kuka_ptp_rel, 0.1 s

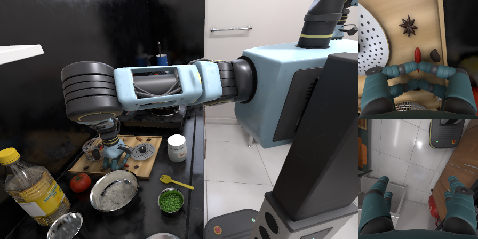R joints 24 126 -10 116 -53 91 105, 331 -401 337, 0 0 -100, 0 100 0, 112, tips 19 -66 131, 19 66 131, -19 66 131, -19 -66 131. L joints 56 111 -97 104 -86 50 135, 234 570 6, 0 0 -100, -82 57 0, 0, tips 19 7 109, 19 -8 108, -19 -6 108, -19 6 107. Torso joints 735. Base. Camera -300 404 535, 83 -16 -54, -22 -97 -5

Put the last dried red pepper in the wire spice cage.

L: PTP_REL {A1 0.06, A2 0.64, A3 0.63, A4 0.54, A5 0.12, A6 0.69, A7 -0.06}
L: GRIP(0.1)
L: SET_thumb({thumb_x 0.0, thumb_y -1.1, thumb_z -0.4})
L: SET_index({index_x 0.0, index_y 1.1, index_z -0.8})
